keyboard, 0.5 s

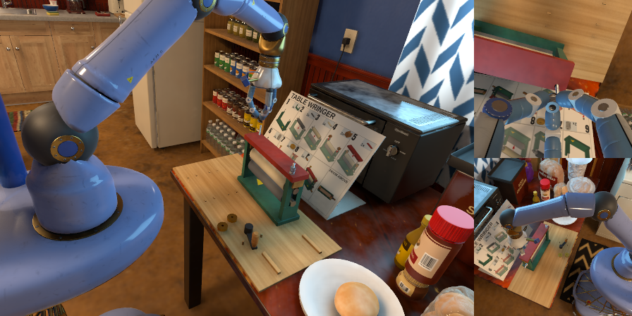R 108 344 852, -1 100 -1, -21 0 98, 10, tips 0 -13 146, 11 6 146, -12 6 147. Base. Camera 606, 5 51 86, 100 -9 0

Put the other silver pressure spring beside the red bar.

> d3 f8 w12 x10
